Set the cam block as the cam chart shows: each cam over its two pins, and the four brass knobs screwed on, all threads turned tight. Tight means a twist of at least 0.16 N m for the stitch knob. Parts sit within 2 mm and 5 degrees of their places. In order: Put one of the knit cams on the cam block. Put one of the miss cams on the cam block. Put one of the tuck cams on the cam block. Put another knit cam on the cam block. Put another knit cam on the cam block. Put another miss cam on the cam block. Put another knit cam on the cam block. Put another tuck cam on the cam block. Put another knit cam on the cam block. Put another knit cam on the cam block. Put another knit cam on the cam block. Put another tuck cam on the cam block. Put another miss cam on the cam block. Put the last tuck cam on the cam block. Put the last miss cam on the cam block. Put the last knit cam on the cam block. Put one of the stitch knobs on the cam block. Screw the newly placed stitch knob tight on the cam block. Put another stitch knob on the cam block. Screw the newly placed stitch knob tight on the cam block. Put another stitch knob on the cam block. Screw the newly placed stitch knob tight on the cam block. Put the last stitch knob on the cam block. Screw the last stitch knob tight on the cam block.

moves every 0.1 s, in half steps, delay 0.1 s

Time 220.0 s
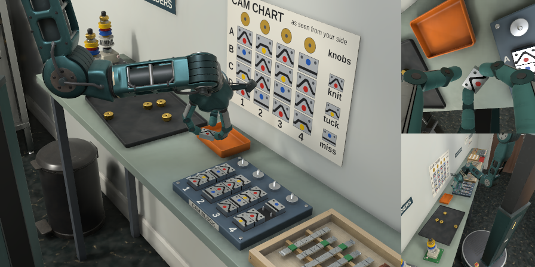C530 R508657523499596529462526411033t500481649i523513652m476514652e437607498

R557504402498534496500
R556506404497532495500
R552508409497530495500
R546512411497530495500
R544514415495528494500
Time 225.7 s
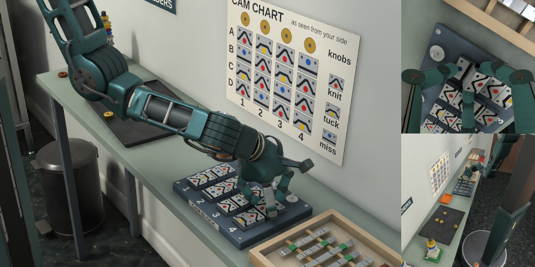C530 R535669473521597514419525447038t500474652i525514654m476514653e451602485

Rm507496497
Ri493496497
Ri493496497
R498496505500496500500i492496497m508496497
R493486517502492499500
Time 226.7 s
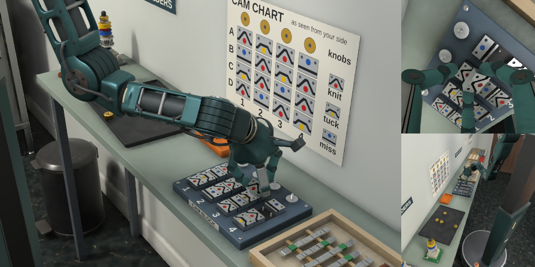C530 R529663486519596520429528435037t500474652i524514652m476514653e446604490

R457480581504472503500m509495496
R451484588504470503500i490494496m510494496
R447488594502468504500
R442492596502468504500
R438494598502466504500
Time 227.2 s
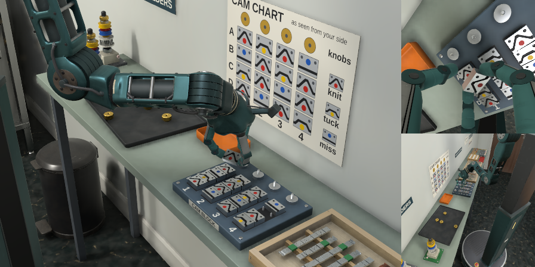C530 R515659510510596525449527418037t500474652i524514652m476514653e436607496

R436496597501464502500i489494496
R434500598503464501500m511494496
R431504597503464501500
R430506595502462499500
R433508592502464499500i488493496
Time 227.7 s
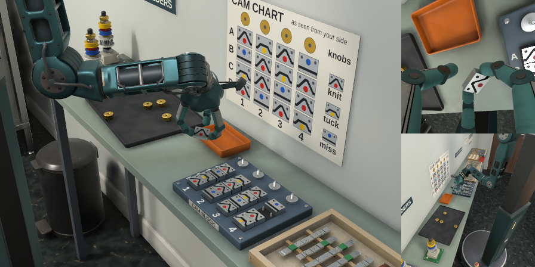C530 R497659536501596527479527406037t500474652i524514652m476514653e427608500

R435510587502466499500m512493495
R437514581504468498500
R441516575503470496500
R443520567503472496500
R450524557501476497500i487493495
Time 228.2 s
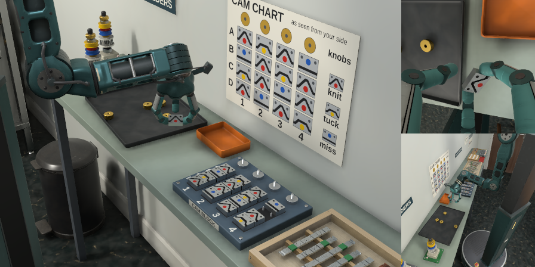C530 R480663557495596527508527404037t500474652i524514653m476514653e423608500

R456526548500480496500m513493495
R464526540500484496500
R469524533500488496500
R476520525499492498500m513492495
R485514514499494498500
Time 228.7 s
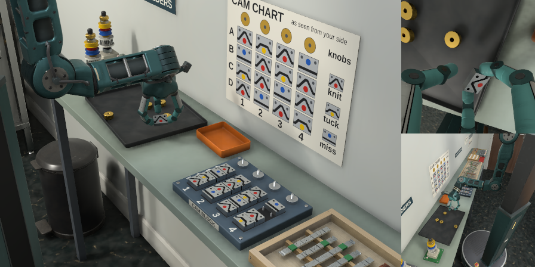C530 R470670567494597525522526406037t500474652i524514653m476514653e423608500

Ri486492494
Rm514492494
R502500499
hold
hold
Rm515492494
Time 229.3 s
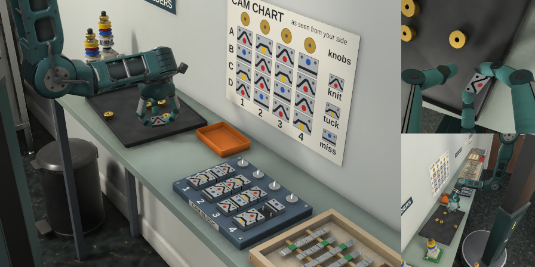C530 R470671568495597525523526406037t500474652i524514653m476514653e423608500

R500506500
R500516500i485492494
R499522498
R500522500i485491493
R500516500m515491493
hold
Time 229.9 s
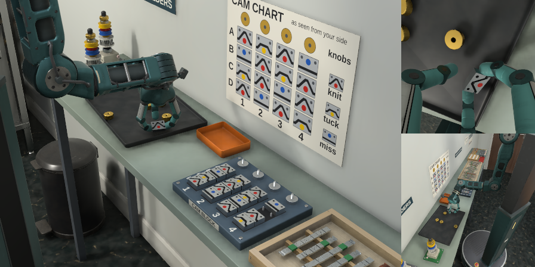C530 R470676568494597525523526406037t500474652i523514653m476514653e424608501

Rm516491493
hold
Ri484491493
Rt500494500i490494494m511494494
R500498500t500490500i494496494m507496494
Rt500492500i495497495m505497495
R500498500i496498496m504498496
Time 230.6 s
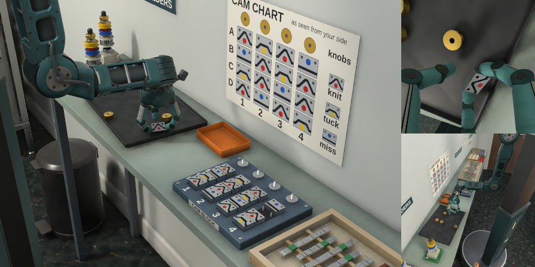C530 R470676568495597525523526406043t500466652i524514650m476514650e424608501

R500498500i497498498m503498498
R500496500i498499499m502499499
R500496500i499499499m501499499
Ri499500500m500500501
Ri500500501m499500501
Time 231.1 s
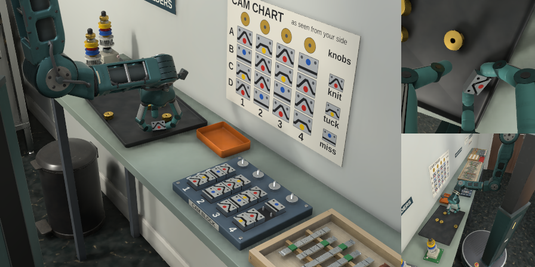C530 R470675568495597525523526406045t500465652i525515650m475514650e424608501

Ri501501501m498501501
Ri502501501m498501501
Ri504502501m496502501
R500498500t500501500i502501501m499501501
R500494500t500502499i499499500m501499500
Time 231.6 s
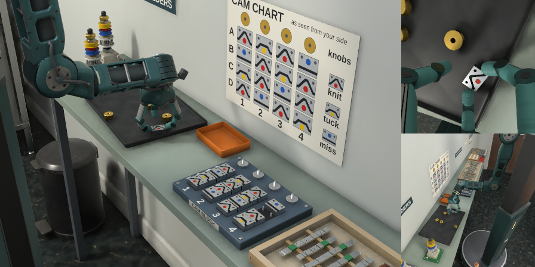C530 R470675568495597525523526406050t500465652i528516651m472516652e424608501

R500486500t500502500i500500501m501500501
R500478500t500502500i499499500m502499500
R500476500
R500484500
R500492500t500501500i498499500m502499500
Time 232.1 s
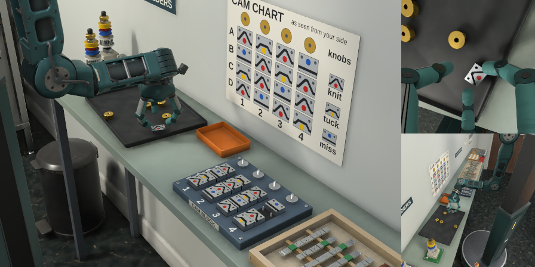C530 R470670568495597525523526406046t500468652i527516652m474515652e423608500

R500498500501498502500i500500501m499501501
R500502500
R500504500
hold
R498502501
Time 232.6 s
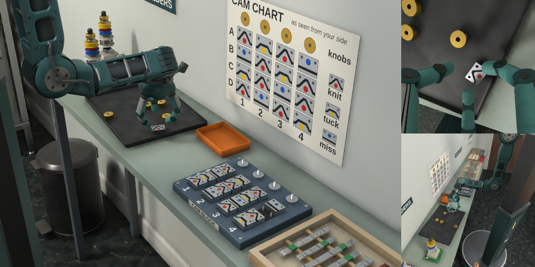C530 R470670568494597525524526407046t500469652i527516653m473516653e424608500

hold
hold
hold
R501514502500502500500
R502526504498504501500
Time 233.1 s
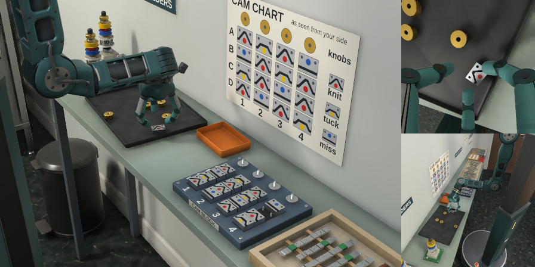C530 R469672568494597525523526406046t500469652i527516653m473516653e424608500

R502526504
R501518502
R500510500
hold
hold
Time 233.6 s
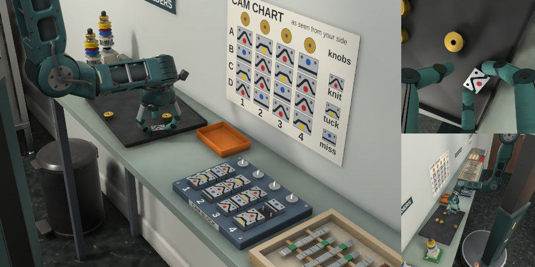C530 R470676569494597525522526406046t500469652i527516653m473516653e425608501

Rt500504501i496497500m505497500
R501502502
Rt500505500
Rt500502498i496498498m504498498
Rt500504497i492495496m509495496
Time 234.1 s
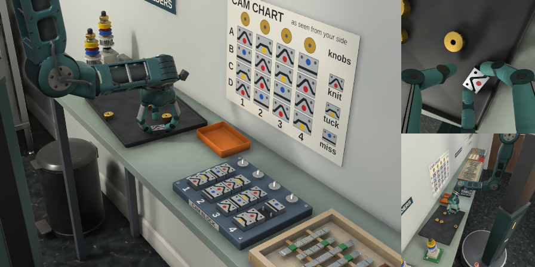C530 R470676569494597525522525406039t500474652i524514652m475514653e425608501

Rt500501500i497499499m503498499
R500492500t500500501i498499500
R500482500m503498500
R500470500t500499501i496498500m504498499
R500462500m505497499
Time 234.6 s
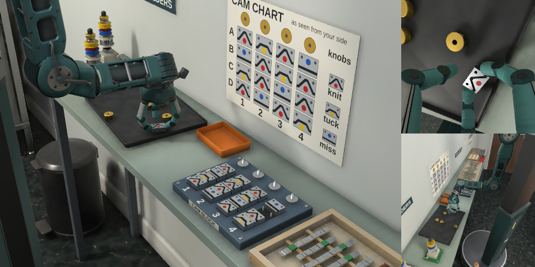C530 R470671569494597525522526406039t500474652i525514653m475514653e424608501

R499474498i495497499
R499490498
Rm505497498
Ri494497498
R502498499m506497498
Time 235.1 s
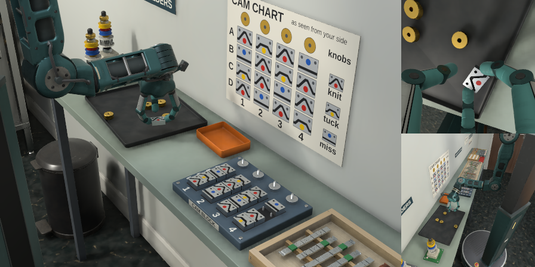C530 R470669569494597525522526406039t500474653i525514654m476514653e424608500

R508492494503504501500i493496498
R515484486503506501500i493496497m506496498
R522478476502510504500
R529474468502512504500i493496497
R538472460502516504500i493496497m507496497
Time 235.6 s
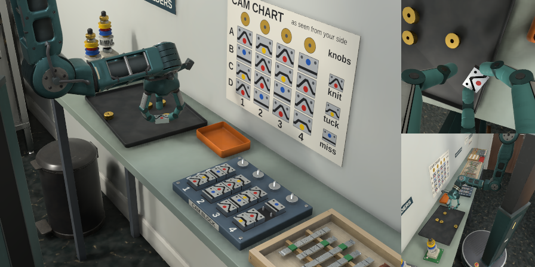C530 R474665564494596527515528405038t500474653i524514653m476514653e423608500

R546472452502520504500i492496497m508496497
R552474442502524504500
R557478435502526504500m508495497
R560482427499528503500i492495497
R564486421498530501500m509495497
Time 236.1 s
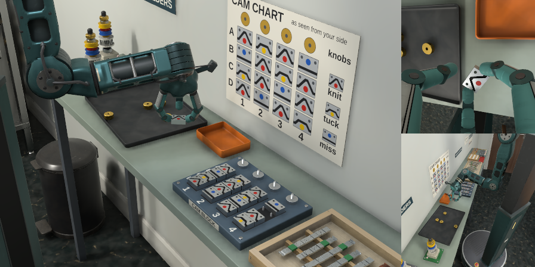C530 R488658548497595530493530405038t500474653i524514653m476514653e424608500

R568490414498534501500i491495496m509495496
R568492410500536500500
R568494405500536500500m510494496
R569496403499534498500i490494496
R567500404497534499500
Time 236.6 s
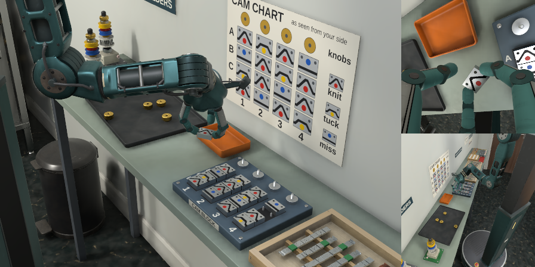C530 R507656523506595530463531412038t500474653i524514653m476514653e431608499

R566504402496536497500
R562506402498534496500
R558508404498532496500m511494496
R555512407496530497500i489494496
R551518411496530497500
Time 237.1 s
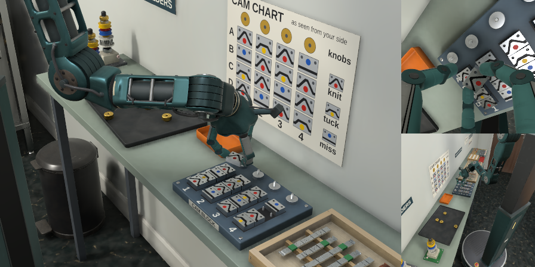C530 R523658497517595526439531427038t500474653i524514653m476514653e441606493

R543522419496528497500
R538524426495526498500m512493496
R531526434493522499500i488493495m512493495
R524526444493520499500
R519524456495516498500
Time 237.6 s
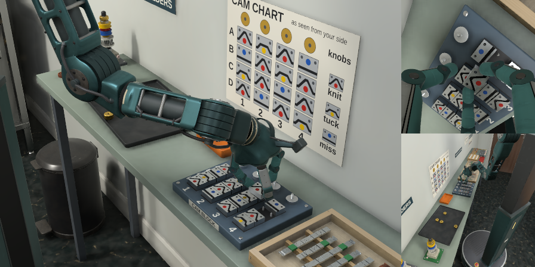C530 R533666477523596517424529442038t500474653i524514653m476514653e448603487

R513518467496512500500
R507510483i487493495m512493495
R502502495
hold
Ri487492495m513493495
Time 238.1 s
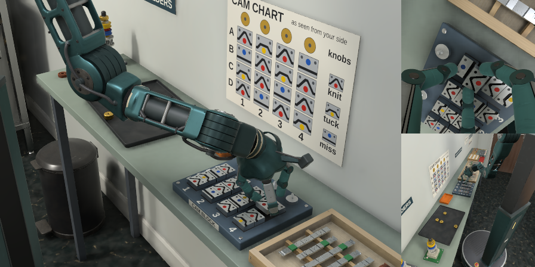C530 R535668473524596515421528445038t500474653i524514653m476514653e450602485

hold
Ri486492495
R500504500i486492494m513492494
R502512499499500503500
R502516499500500504500i486492494
R502518499i486492494m514492494
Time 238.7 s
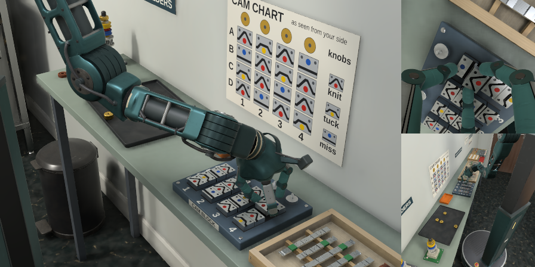C530 R535669473522596515421527445037t500474653i523513652m476514652e452602485

R502518499i486492494
R503518501
R503518501i486492495
Rm515491494
hold
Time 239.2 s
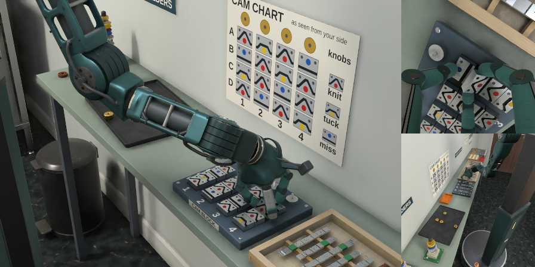C530 R535671473522597515421526445037t500474653i523513652m476514652e453601484

hold
R502506504m516491495
R502500504
R501494502500500500500m517490494
R503490501
R503490501
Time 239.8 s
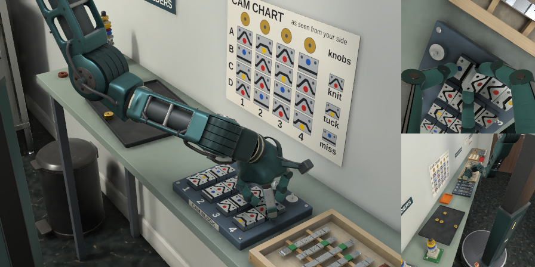C530 R535670473521597514421526445037t500474653i524514653m477513653e452602485

hold
Ri484491494
R498500501
Ri484491493
hold
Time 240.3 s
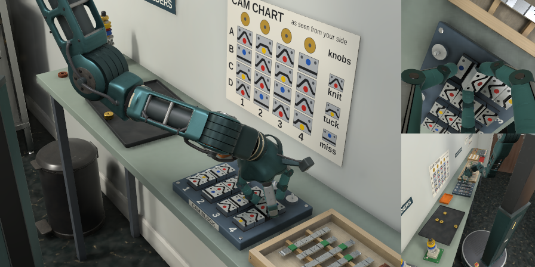C530 R535670473522597515421526445037t500474653i524514653m477513653e452602485

Ri483490493m516491493
R495492509500496500500
R491484522502492499500i483490492m517490492
R484478536504486500500
R480474545504482500500
R474470557504480500500
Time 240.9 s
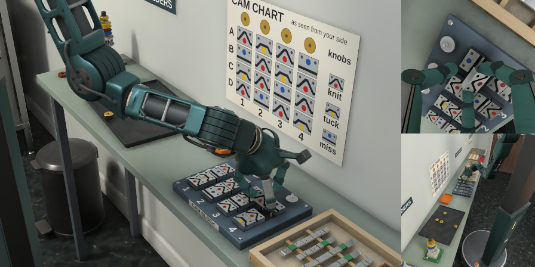C530 R532665480520596518426528438037t500474653i524514653m477513653e449603487

R466472567505476502500i483490492
R461476576504472503500i482490491
R456480583504470503500
R449486589502468504500m517490491
R444490591502468504500i482490491
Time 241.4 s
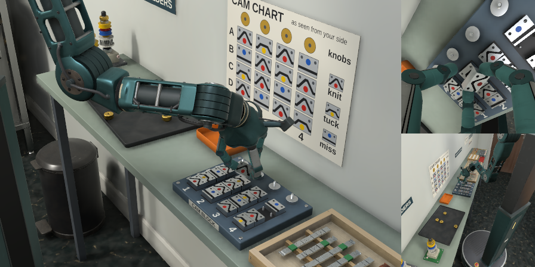C530 R522660499514596525442528424037t500474653i523514653m477513653e441606494

R439492596502466504500
R437494599501464502500
R436498597501464502500i482490491
R433500596501462502500
R430504595503462501500m518490491
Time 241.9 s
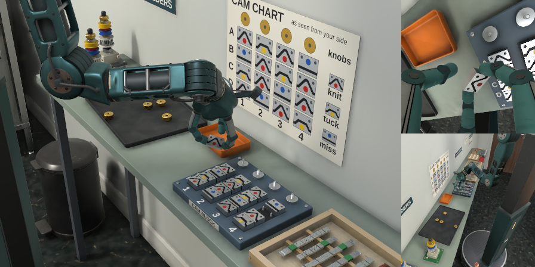C530 R503658527502596527472527408037t500474653i523513653m476514653e431608499

R429506594503464501500
R432508590502464499500
R434512585502466499500m518489491
R438516579503468496500i482489490
R441518572503470496500m519489491
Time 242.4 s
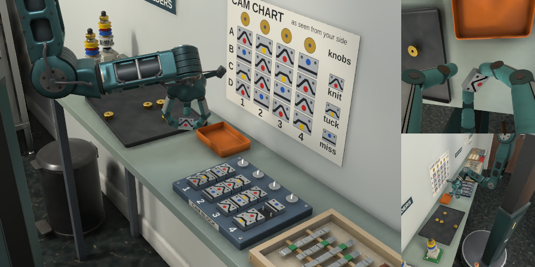C530 R487661549495596527500527404037t500474653i523513653m477514652e425608500

R446522563501474497500
R453524554501478497500
R459526544500482496500i481489491
R464526537500486496500
R472524529501488497500
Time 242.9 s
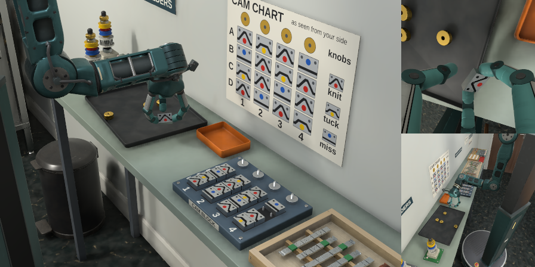C530 R472668565493597525523526406037t500474653i523513652m477514652e424608501

R479518521501492497500
R488510512499496498500m520489491
hold
hold
Rm520488490
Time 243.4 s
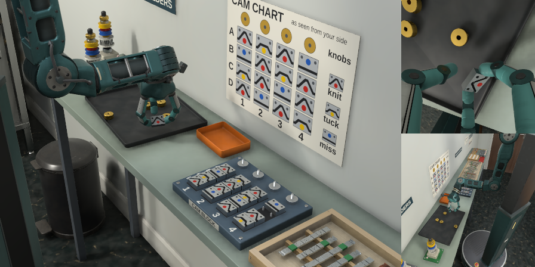C530 R469670568493597524527525407037t500474653i523513652m477514652e424608501

Ri480489491
R500510500
R500522500
R501524502
R502520499m521488490
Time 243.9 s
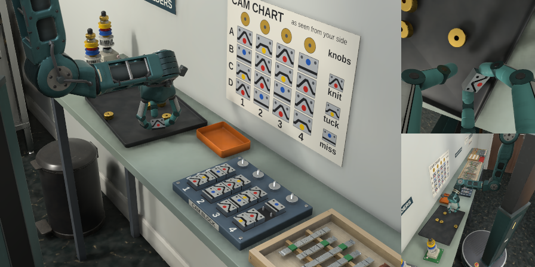C530 R469674568493597525527526407037t500474653i523513652m477513652e425608501

R502512499i480488491
hold
hold
R497498499t500498500i481489492m520489491
Rt500493500i486492493m514492492
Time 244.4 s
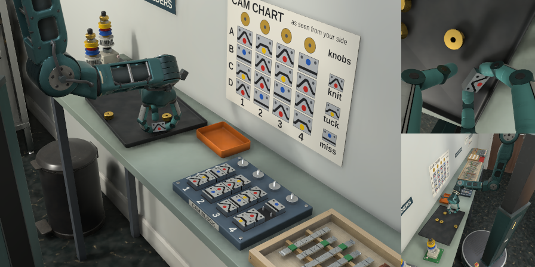C530 R470675568493597525527526407037t500473653i523514653m477513652e425608501

R500498500t500491500i489494494m511493493
Ri490494494m510494493
R500496500i491495494m509495494
R500496500i492496495m508496495
Ri494496496m506496496
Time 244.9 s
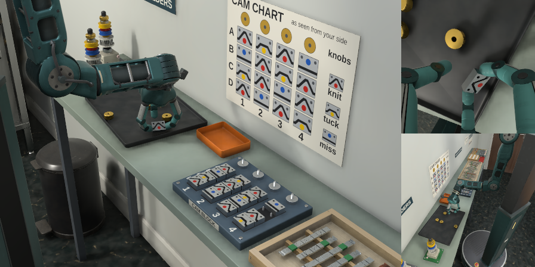C530 R469675568493597525527526407044t500465653i524514651m476514650e425608501

Ri495497497m505497498
Ri496498498m504498499
Ri497498498m503498499
Ri498499499m502499500
R500498500t500503500i500500501m500500501
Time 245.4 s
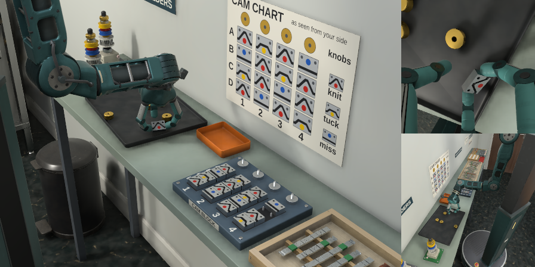C530 R470675568493597525527526407045t500465653i525514650m475514650e425608501

R500494500t500503499
R499490498i501500501m500500501
R499482498t500502500i499500501
R500476500t500502500
R501480502t500501500i502501501m498501501
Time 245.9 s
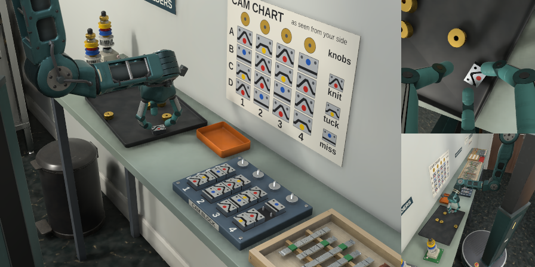C530 R470670568493597525527526407043t500469652i525515652m475515652e424608501

R501488502
R501496502500502500500m498501501
R501502502
R500504500
R501504502
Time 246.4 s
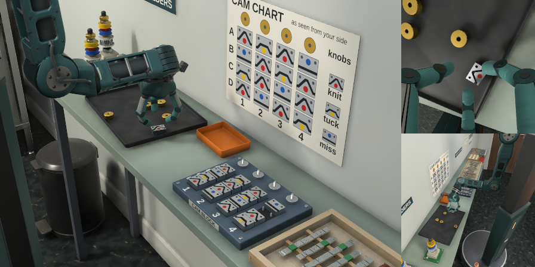C530 R470670568493597525526525407046t500469652i527516652m473516653e424608501

R503504501500502500500
hold
hold
hold
R496512502503494501500
R495526503503488501500
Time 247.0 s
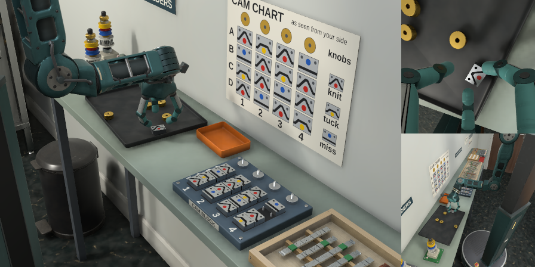C530 R470671568493597525526526407046t500469652i527516652m473516653e425608501

R496526502
R498518501500496500500
R500510500
hold
hold
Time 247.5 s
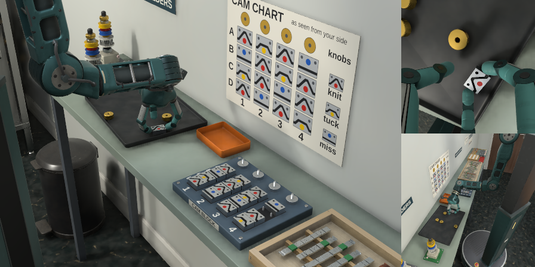C530 R469676569492596525531527409046t500469652i527516652m473516653e427608502

Rt500502500i498499500m503498500
R500502500t500504500i496498500m504497500
hold
Rt500499500i499500500m501499499
Rt500502499i496498498m506497498
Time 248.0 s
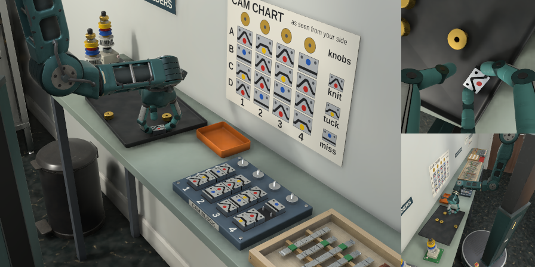C530 R469676568492596525531527409041t500471652i525515652m475514652e427608502

R500500500t500506498i490494496m511494496
R500492500t500511496i485492493m516491493
R500482500i486492494
R500468500i486492494
R500462500t500501500
R499474498
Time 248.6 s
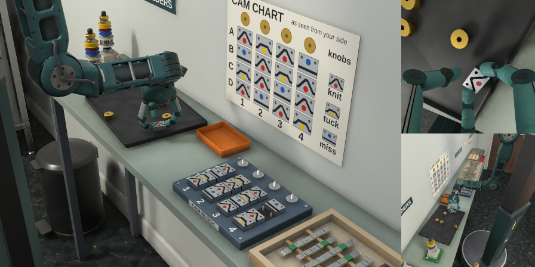C530 R469671569492596525531527409032t500482648i524514652m477513652e425608502

hold
R500500500
Rt500499500i487493495m513492494
hold
R502498499i488493496m512493495
R508492494500504500500i487493495m513493494
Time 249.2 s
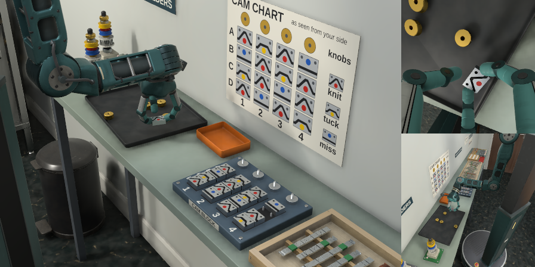C530 R469669568492596525531527409033t500481649i524514652m477513652e425608501

R515484486501506502500i486492494m514492494
R522478476502510504500t500501500
R532474469502512504500
R538472460500516504500
R546470453500518504500
